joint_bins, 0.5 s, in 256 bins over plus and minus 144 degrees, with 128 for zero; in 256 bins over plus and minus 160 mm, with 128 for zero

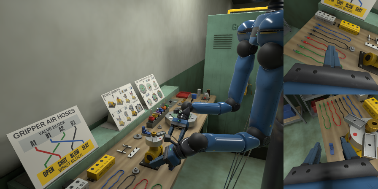R joints -26 3 96 38 -62 129, 478 111 971, 28 74 -61, 94 -35 0, 60. L joints 33 -4 107 30 -56 144, 539 405 1000, 82 5 -57, 5 -100 0, 0. Torso joints 793. Base. Camera 388 1111 1542, 26 -92 -29, -97 -26 -3

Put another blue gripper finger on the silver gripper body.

125 129 114 129 141 124 162 128 128 128 128 128 128 0 128 128 128 128
